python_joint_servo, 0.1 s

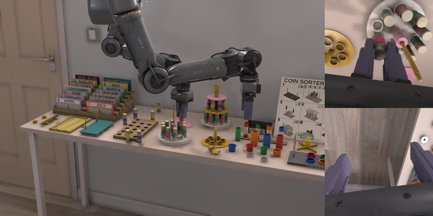R joints 13 -4 -21 89 6 -103 15, 483 -87 287, 0 0 -100, 0 100 0, 94. L joints -30 10 0 108 -37 -77 96, 222 252 147, -3 3 -100, -82 57 4, 19. Torso joints 786. Base. Camera 309 -1626 824, -9 94 -32, 100 9 -1
right.servo_j([0.234, -0.067, -0.372, 1.546, 0.109, -1.790, 0.270])
right.gripper.move(0.094)
left.servo_j([-0.521, 0.181, -0.002, 1.887, -0.640, -1.351, 1.679])
left.gripper.move(0.019)
torso.move(0.786)
base.move(0.000, 0.000, 0.000)

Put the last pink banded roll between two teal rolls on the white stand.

left.servo_j([-0.497, 0.236, -0.068, 1.821, -0.580, -1.294, 1.691])
left.gripper.move(0.017)
